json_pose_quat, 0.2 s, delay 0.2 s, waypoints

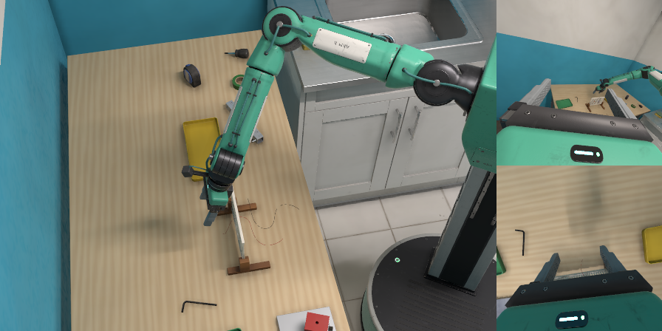R 384 -746 149, 18 -28 -94, -84 -55 0, 80. L 580 35 624, 18 -98 -7, -98 -19 7, 110. Camera 1245 -203 1655, -55 -26 -79, -41 91 -2
{"right": {"position": [0.384, -0.746, 0.149], "rotation": [0.079, 0.868, -0.468, 0.149], "gripper": 0.080}, "left": {"position": [0.580, 0.035, 0.624], "rotation": [0.453, 0.578, -0.449, 0.509], "gripper": 0.110}}

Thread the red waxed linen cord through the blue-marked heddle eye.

{"right": {"position": [0.382, -0.743, 0.176], "rotation": [0.081, 0.867, -0.467, 0.151], "gripper": 0.081}, "left": {"position": [0.581, 0.035, 0.624]}}
